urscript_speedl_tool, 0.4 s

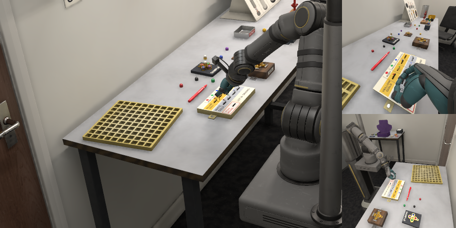R 58 929 1699, -65 76 5, 42 31 85, 0, tips 15 31 90, 17 44 92, 6 37 57. Base. Camera 1844, -5 50 86, 99 11 0

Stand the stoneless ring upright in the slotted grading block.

speedl(in_tool([-0.048, 0.053, -0.030, -0.19, 0.22, -0.41]), a=5)
rq_move(255)
set_thumb([0.000, 0.000, 0.000])
set_index([0.000, 0.000, 0.000])
set_middle([0.000, 0.000, 0.000])
set_base([0.000, 0.000, 0.000])
